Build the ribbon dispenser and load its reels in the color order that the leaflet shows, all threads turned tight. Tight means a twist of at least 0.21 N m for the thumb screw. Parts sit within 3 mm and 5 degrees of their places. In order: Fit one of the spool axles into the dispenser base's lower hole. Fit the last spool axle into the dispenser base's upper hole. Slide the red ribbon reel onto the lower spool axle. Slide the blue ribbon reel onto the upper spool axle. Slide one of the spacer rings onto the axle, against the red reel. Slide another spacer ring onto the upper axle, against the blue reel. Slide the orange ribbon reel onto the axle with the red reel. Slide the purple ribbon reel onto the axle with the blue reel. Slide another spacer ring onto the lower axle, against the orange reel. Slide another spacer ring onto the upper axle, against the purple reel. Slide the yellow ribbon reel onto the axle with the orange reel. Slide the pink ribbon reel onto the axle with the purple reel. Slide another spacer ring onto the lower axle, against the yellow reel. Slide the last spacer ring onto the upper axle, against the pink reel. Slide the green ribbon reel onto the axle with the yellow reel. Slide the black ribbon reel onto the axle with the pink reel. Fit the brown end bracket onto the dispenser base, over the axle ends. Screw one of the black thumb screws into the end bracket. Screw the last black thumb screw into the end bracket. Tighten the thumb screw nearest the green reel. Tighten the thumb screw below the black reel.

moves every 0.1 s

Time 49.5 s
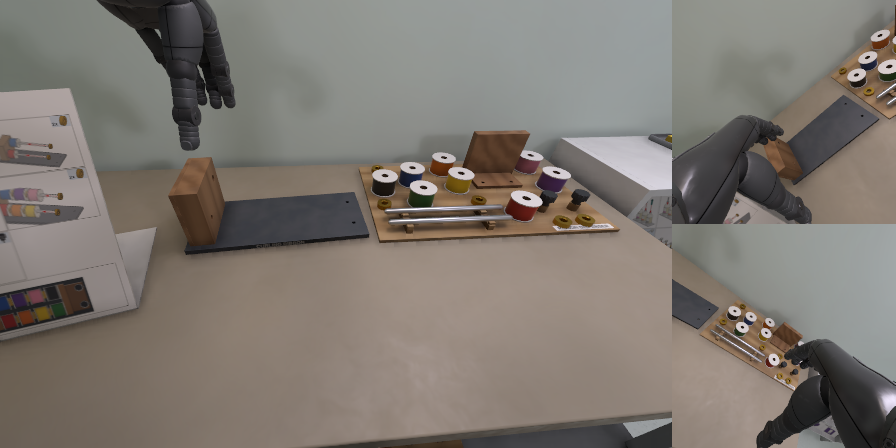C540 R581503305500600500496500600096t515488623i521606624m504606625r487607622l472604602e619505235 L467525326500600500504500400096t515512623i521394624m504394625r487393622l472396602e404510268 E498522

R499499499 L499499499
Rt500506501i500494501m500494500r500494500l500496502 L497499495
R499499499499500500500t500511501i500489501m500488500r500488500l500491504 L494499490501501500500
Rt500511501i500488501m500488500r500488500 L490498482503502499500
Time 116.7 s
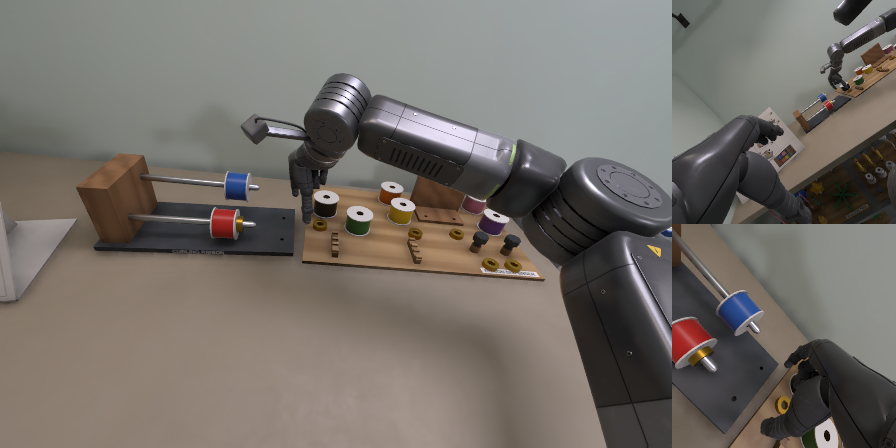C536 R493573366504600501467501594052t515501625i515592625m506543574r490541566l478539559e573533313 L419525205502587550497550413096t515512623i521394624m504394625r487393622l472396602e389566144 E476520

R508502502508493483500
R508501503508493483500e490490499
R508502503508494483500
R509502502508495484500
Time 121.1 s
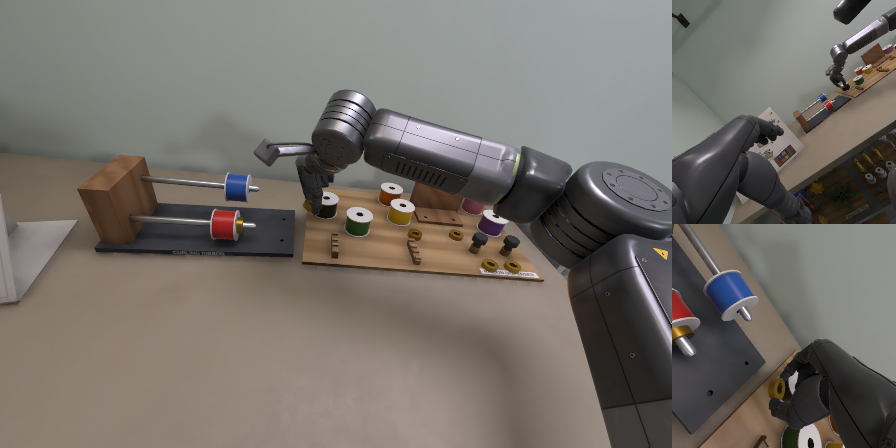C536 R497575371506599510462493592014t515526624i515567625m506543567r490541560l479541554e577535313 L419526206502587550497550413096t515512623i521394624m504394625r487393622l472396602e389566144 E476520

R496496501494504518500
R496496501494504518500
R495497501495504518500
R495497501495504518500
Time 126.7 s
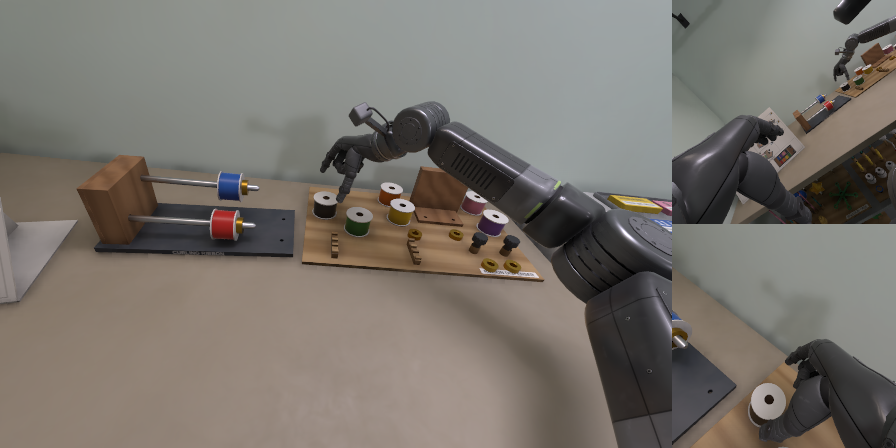C536 R509570387465594501462485591060t515495624i515598626m506543574r490540566l479540559e590546310 L419526206502587550497550413096t515512623i521394624m504394625r487393622l472396602e389566144 E476520

R521500509508494483500e496489501
R521500510508494483500
R521500510508494483500
R521501510508494483500
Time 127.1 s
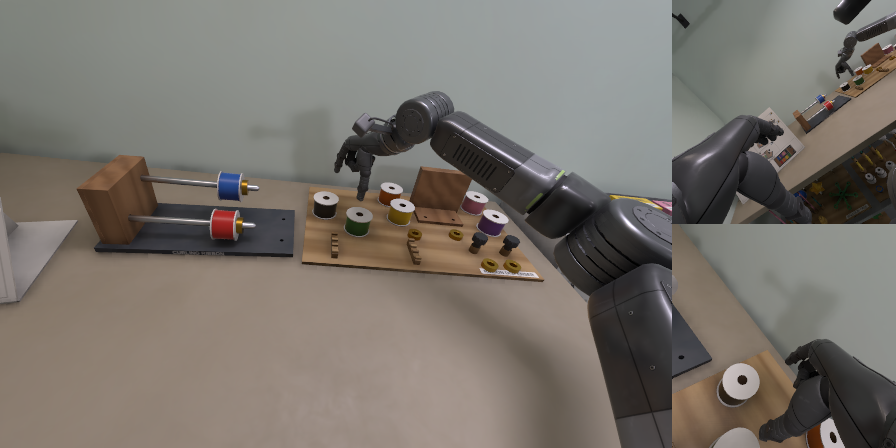C536 R518571392489599509450486586060t515495624i515598626m506543574r490540566l479540559e588543310 L419526206502587550497550413096t515512623i521394624m504394625r487393622l472396602e389566144 E476520

R521501509508494483500
R520501509508494483500
R521501509508494483500
R521502509507494483500
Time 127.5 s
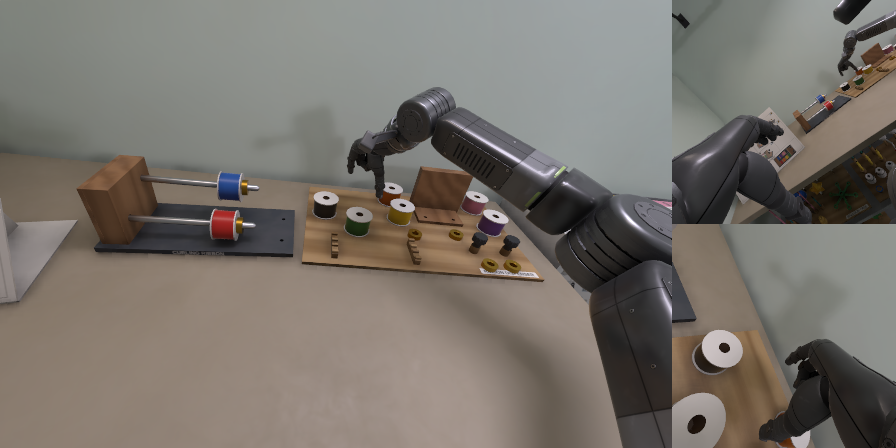C536 R527572396512597520440491579060t515495624i515598626m506543574r490540566l479540559e588541310 L419526206502587550497550413096t515512623i521394624m504394625r487393622l472396602e389566144 E476520

R522502510507494483500
R522502510508494484500
R525502512508495485500e504497498
R528502513506496487500
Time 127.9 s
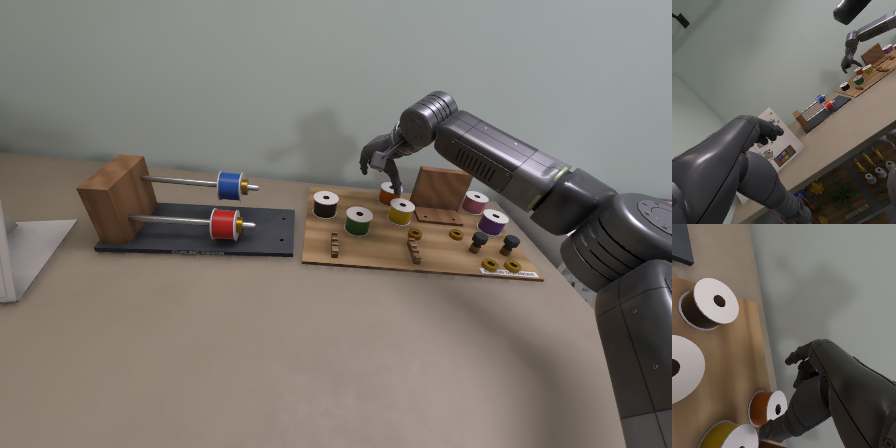C536 R538573402531590532432497574060t515495624i515598626m506543574r490540566l479540559e589540310 L419526206502587550497550413096t515512623i521394624m504394625r487393622l472396602e389566144 E476520

R528502512504497491500
R523502510502498496500
R514501506501499498500
R505499502
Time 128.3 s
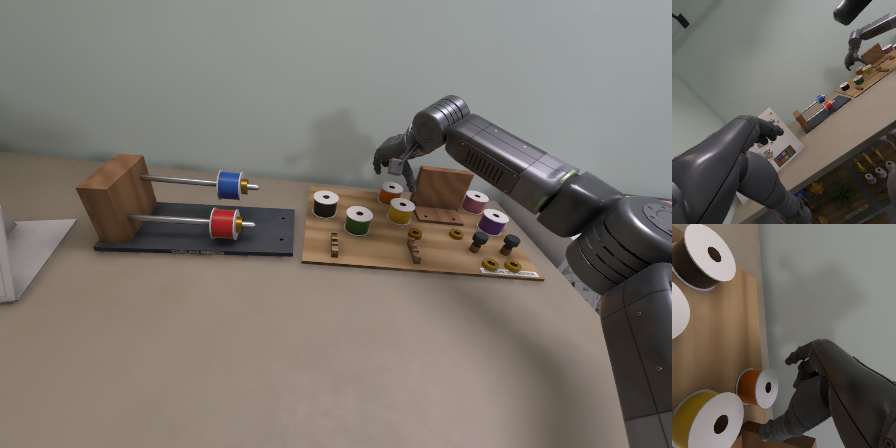C536 R546574405536587535431500572060t515495624i515598626m506543574r490540566l479540559e590541309 L419525206502587550497550413096t515512623i521394624m504394625r487393622l472396602e388566144 E476520

hold
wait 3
R499499499
hold
hold
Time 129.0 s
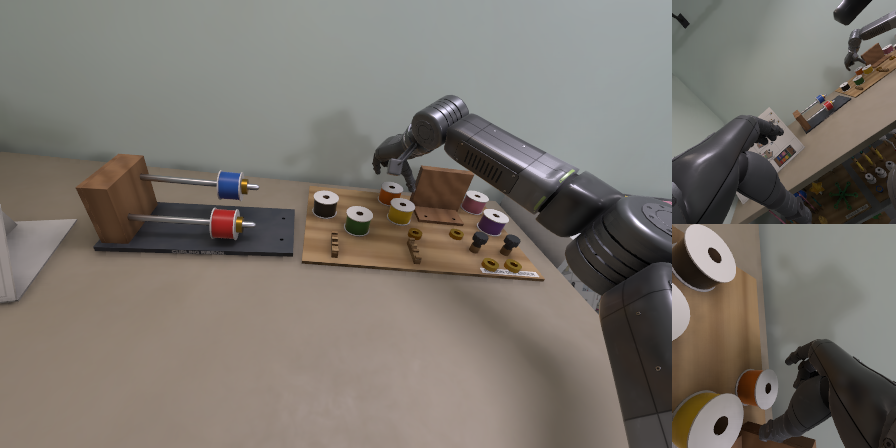C536 R545574405536587535431500572060t515495624i515598626m506543574r490540566l479540559e590541309 L419525206502587550497550413096t515512623i521394624m504394625r487393622l472396602e388566144 E476520

hold
R501507499t500503500i500498500
R501515499t500508500i500492500
R501518499t500512500i500489500
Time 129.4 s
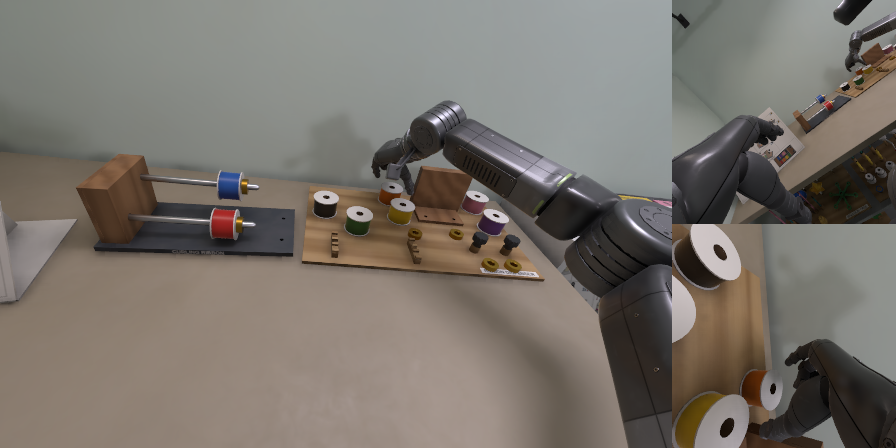C536 R545576405536587535431500572057t515497625i515596626m506543574r490540566l479540559e591542309 L419526206502587550497550413096t515512623i521394624m504394625r487393622l472396602e388566144 E476520

R501514499t500511500i500489500
R501507499t500511500i500489500
Rt500511500i500489500
R501499499t500501500i500498500
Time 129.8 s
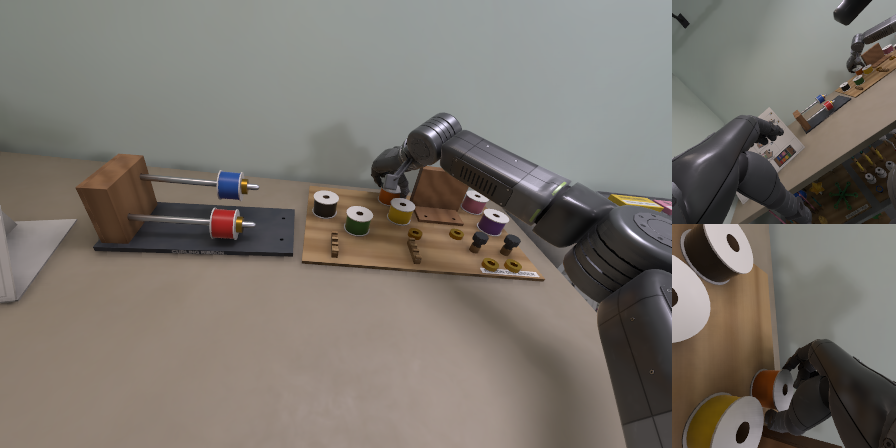C536 R545581405536587535431500572033t515513625i515580626m506543574r490540566l479540559e591544309 L419525206502587550497550413096t515512623i521394624m504394625r487393622l472396602e388566144 E476520

R501499499500501500500t500505499i500495499m500500499r500500498l500500499
Rt501510499i501491499m500500497r500500497l500500497
R500498499i501490499r500500497l501500497
R500491499t501512499i501488499m500500497r500500497
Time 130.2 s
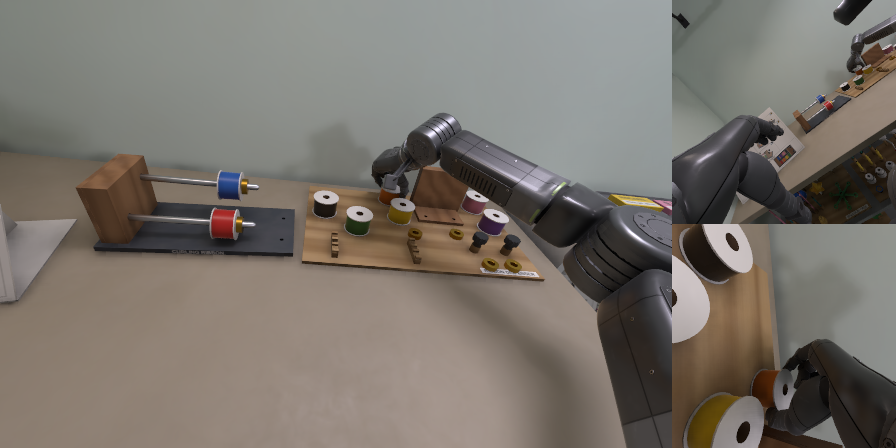C536 R546581405536587534431500573032t515514624i515579625m506543571r490540563l479540557e591544309 L419525206502587550497550413096t515512623i521394624m504394625r487393622l472396602e388566144 E476520

R500483499m500500497r500500497l501501498
R497476495500500501500t500513499m500500497l500500498e499489498
R494474489499501502500m500500497r500500497l500500498e501488497
R489476481497503505500m500500497l500500498e502488497
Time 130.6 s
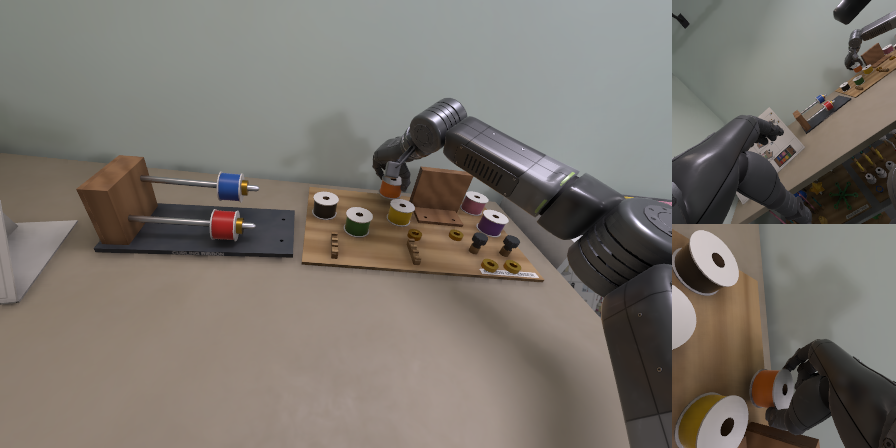C536 R545575404536587534431500573031t515515625i515579626m506543568r490540561l479540555e591541309 L419526206502587550497550413096t515512623i521394624m504394625r487393622l472396602e389566144 E476520

R486482477494505509500t501512498i501488498m500500497r500501497l500501498
R486484476493506512500
R487489477491507514500m500501498r500501498l500501498
R488490479491508515500
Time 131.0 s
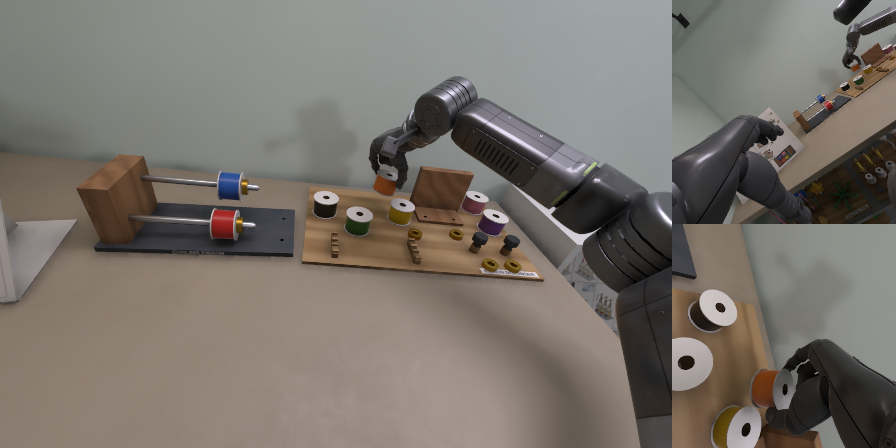C536 R538567394523594523438496578031t515514624i515579625m506544564r490541557l478541552e593538307 L419526206502587550497550413096t515512623i521394624m504394625r487393622l472396602e389566144 E476520

R488491480490508515500
R489492480490508515500m500501499r500501499
R489493479490508515500
R489494479491508515500
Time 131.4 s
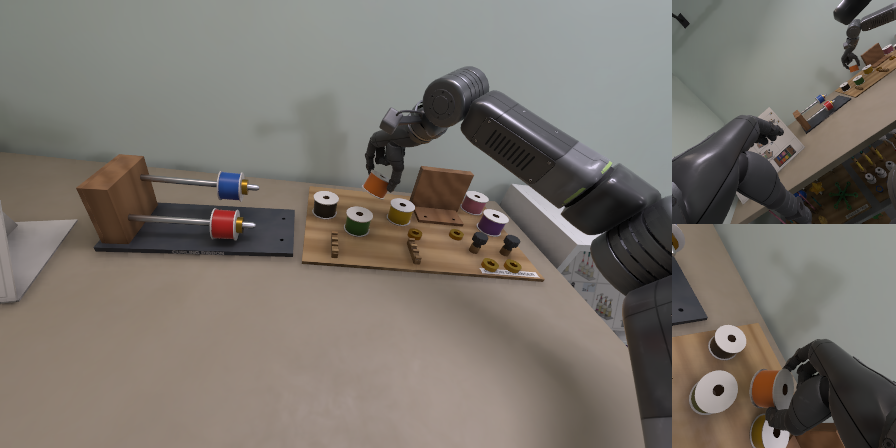C536 R532565385504600508449495586032t515514624i515579625m506545563r490542556l478541551e595539306 L419526206502587550497550413096t515512623i521394624m504394625r487393622l472396602e389566144 E476520

R488494480491508516500
R488495481490508516500e508502496
R487496480490508515500e508500495
R487497480491508515500
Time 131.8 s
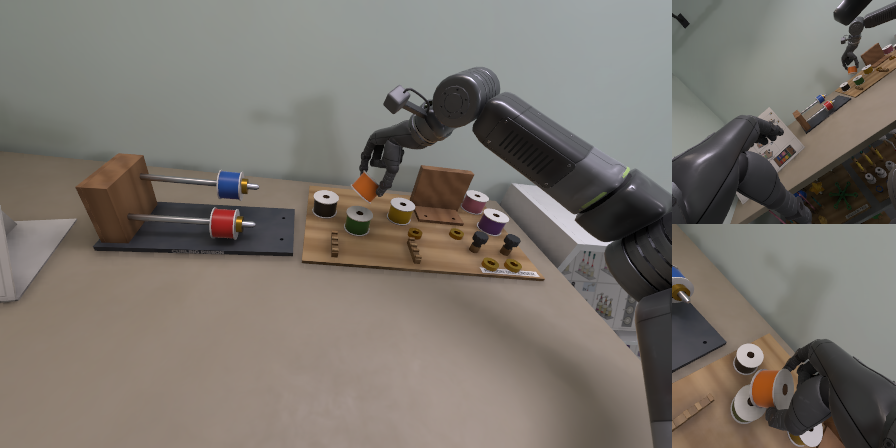C536 R526563376482598495460497592032t515514624i515579625m506545563r490542556l478541551e599539304 L419526206502587550497550413096t515512623i521394624m504394625r487393622l472396602e388566144 E476520

R487498481491508515500
R486502482490507515500
R484502483490507515500
R483504484490508515500
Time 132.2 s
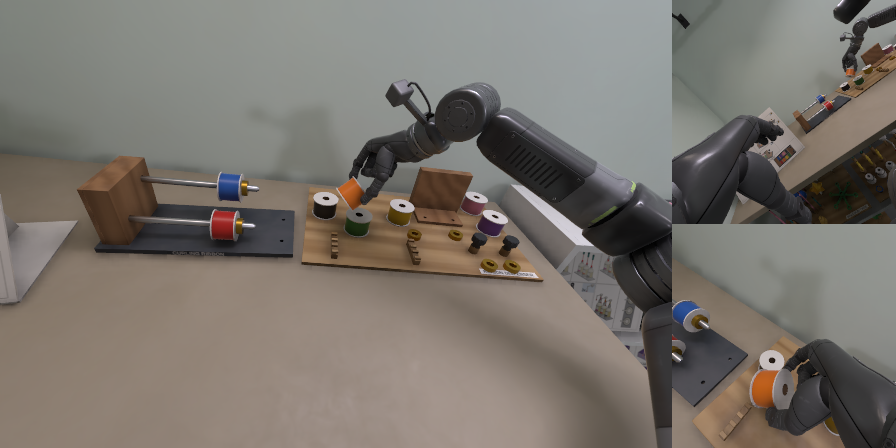C536 R520564370463592487469501595032t515514624i515579625m506545563r490542556l478541551e602543303 L419526206502587550497550413096t515512623i521394624m504394625r487393622l472396602e389567144 E476520

R483505484491508515500
R483507486491508515500
R482509487491508516500
R481511490491508516500
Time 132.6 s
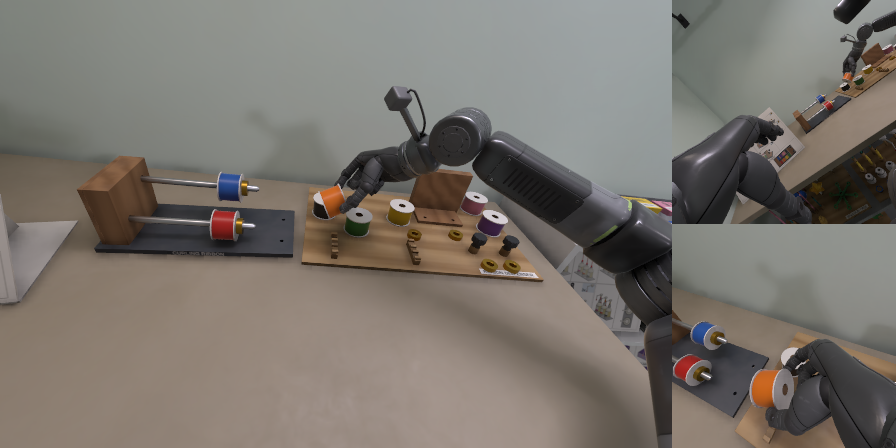C536 R510566363440578480481510598032t515514624i515579625m506545563r490542556l478541551e605547301 L419526206502587550497550413096t515512623i521394624m504394625r487393622l472396602e389567144 E476520

R481513491491508515500
R481514492490507515500e501507500
R479516492490507515500
R477517492492507513500
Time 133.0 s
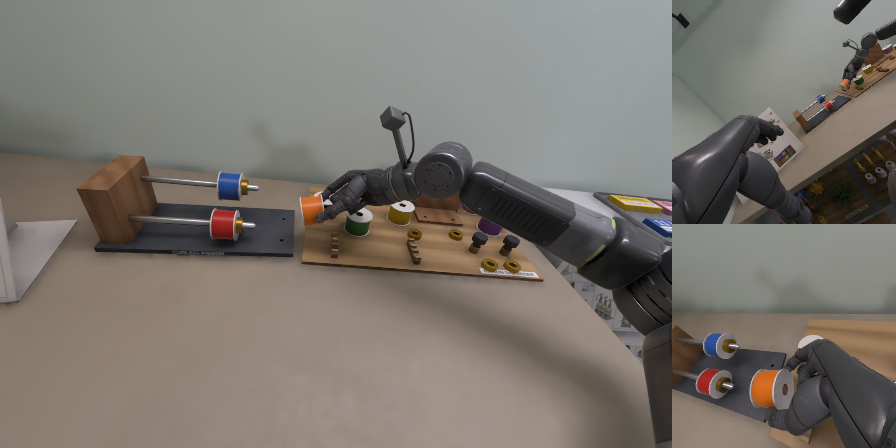C536 R502571360425562478487519597032t515514624i515579625m506545563r490542556l478541551e606550301 L419526206502587550497550413096t515512623i521394624m504394625r487393622l472396602e388566144 E476520

R475519491493506511500
R476517492496504508500
R480514494498502505500
R489507497
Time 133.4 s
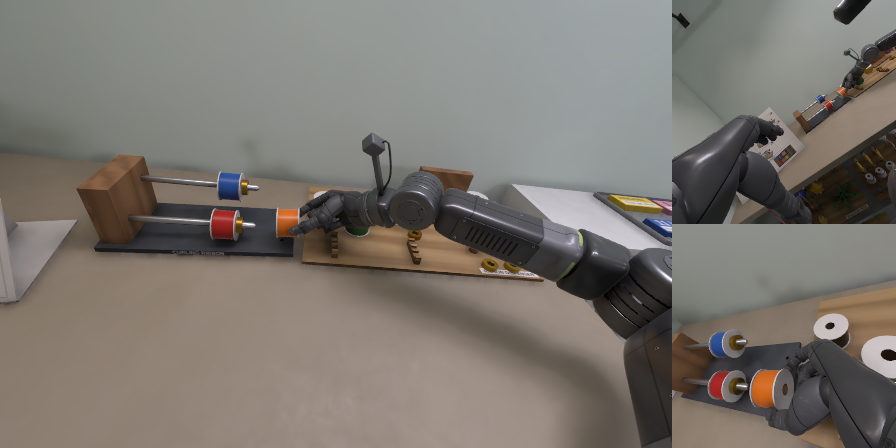C536 R491579357415548480491525596032t515515624i515579625m506545563r490542556l478541551e603554303 L419526206502587550497550413096t515512623i521394624m504394625r487393622l472396602e389566144 E476520

R496502498
hold
hold
hold
hold
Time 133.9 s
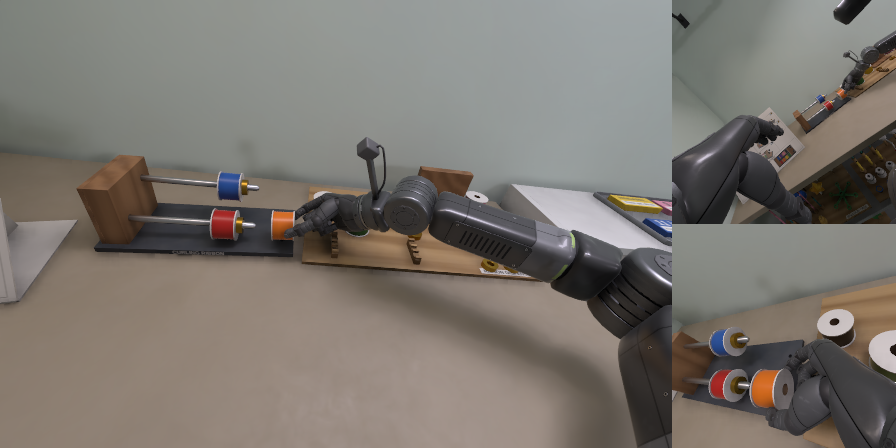C536 R490580357415548480491525596032t515515624i515579625m506545563r490542556l478541551e602554304 L419526206502587550497550413096t515512623i521394624m504394625r487393622l472396602e389566144 E476520

R501499500
R502499500
hold
R501499500500501500500
hold
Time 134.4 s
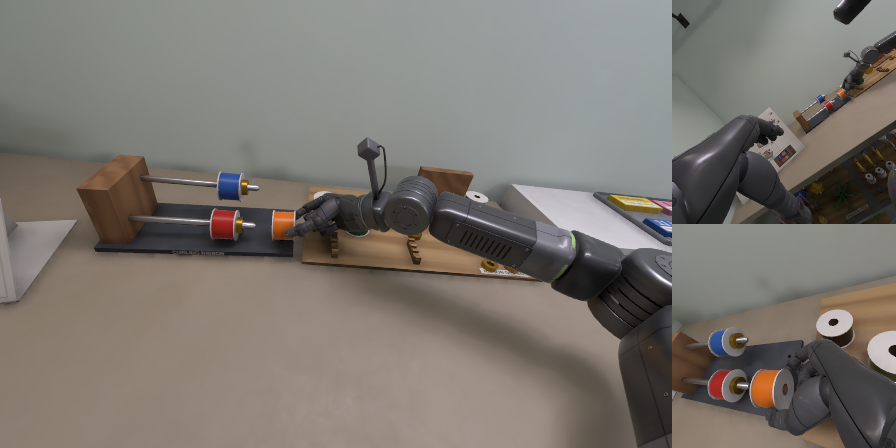C536 R490580357415548480492525596032t515515624i515579625m506545563r490542556l478541551e602554304 L419526206502587550497550413096t515512623i521394624m504394625r487393622l472396602e389566144 E476520

hold
R493500499
R486501498
R483502498
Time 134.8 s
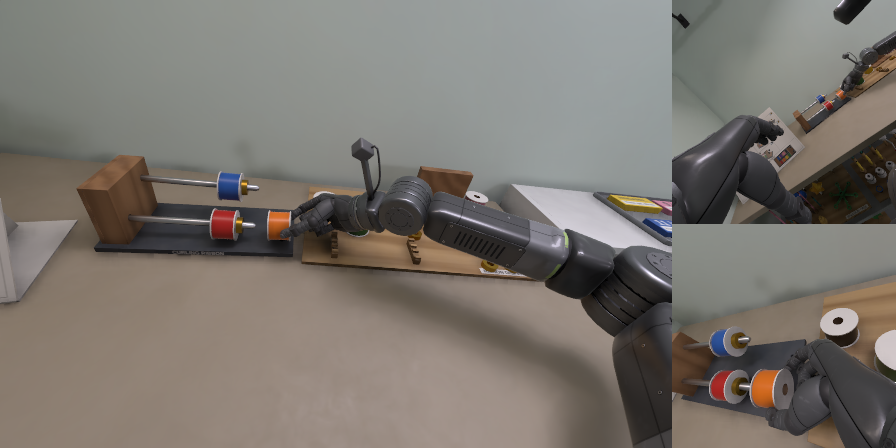C536 R487580357415548480492525596032t515515624i515579625m506545563r490542556l478541551e600554305 L419526206502587550497550413096t515512623i521394624m504394625r487393622l472396602e388566144 E476520

R485501498e488497507
R487500498
R488498498
R487499498
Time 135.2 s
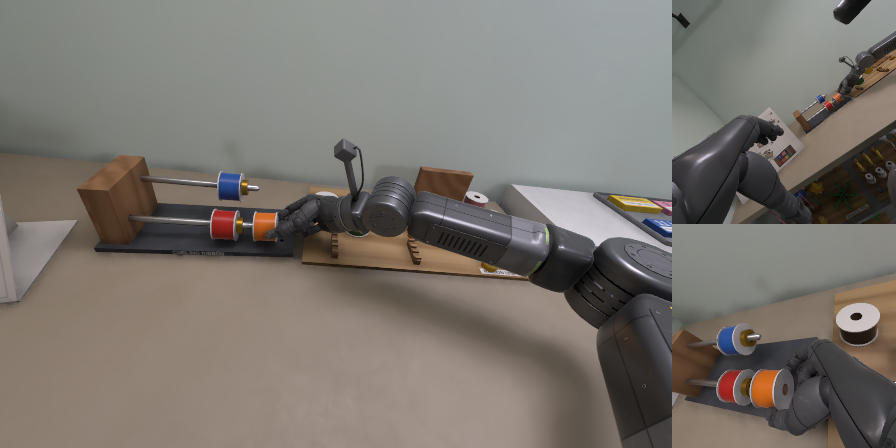C536 R481581356415548480492525596032t515515624i515579625m506545563r490542556l478541551e596554308 L419526206502587550497550413096t515512623i521394624m504394625r487393622l472396602e389566144 E476520

R484498498
R479499498
R477498497
R478498497
